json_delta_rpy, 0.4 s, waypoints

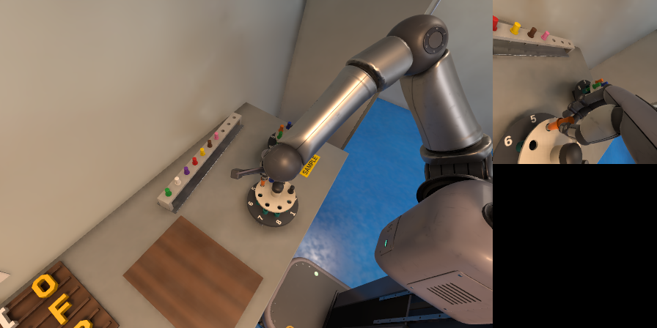R 429 -13 139, -1 0 -100, 50 -87 0, 6, tips 13 29 104, 20 47 105, 5 48 105, -8 36 47. Base. Camera 304 323 630, 30 -54 -79, -82 -57 8

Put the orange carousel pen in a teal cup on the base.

{"arm": {"position": {"x": 0.0, "y": -0.2, "z": -30.9}, "rotation": {"roll": -0.3, "pitch": 0.0, "yaw": 0.0}, "grip": 0.00, "thumb": {"thumb_x": -1.0, "thumb_y": 8.0, "thumb_z": -3.0}, "index": {"index_x": -0.8, "index_y": -3.4, "index_z": -1.2}, "middle": {"middle_x": 0.3, "middle_y": -3.4, "middle_z": -1.5}, "ring": {"ring_x": 0.0, "ring_y": 0.0, "ring_z": -1.0}}, "base": {"forward": -0.1, "left": 0.1, "turn_left": 0.0}}
